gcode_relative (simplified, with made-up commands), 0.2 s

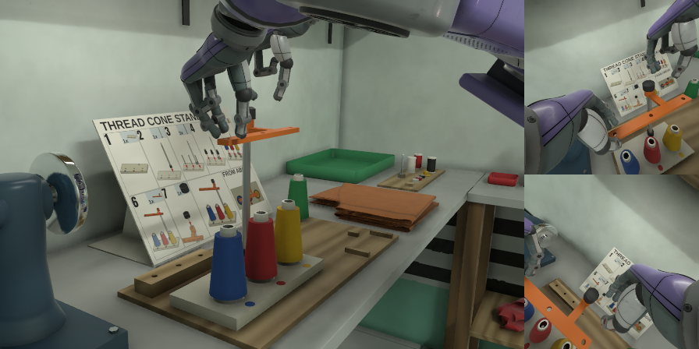R 503 57 325, 1 -1 -100, 98 19 0, 33, tips 15 23 124, 24 71 126, 7 71 126, -10 40 66. L 448 225 285, 0 -28 -96, -100 5 -1, 22, tips 15 -28 125, 24 -65 126, 6 -65 126, -10 -43 56. Base. Camera 41 734 360, 55 -81 -21, -82 -57 1

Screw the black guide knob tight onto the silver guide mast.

T1 G91 G1 X-6.6 Y-36.2 Z3.2 A0.2 B0.1 C9.7 S33.6
T2 G91 G1 X-5.5 Y16.6 Z6.5 A4.2 B-0.9 C-8.4 S33.7
T2 M100 (thumb) -0.1 4.5 0.0
T2 M100 (index) 0.0 -5.6 0.0
T2 M100 (middle) -0.1 -6.6 -0.1
T2 M100 (ring) 0.0 1.0 5.1
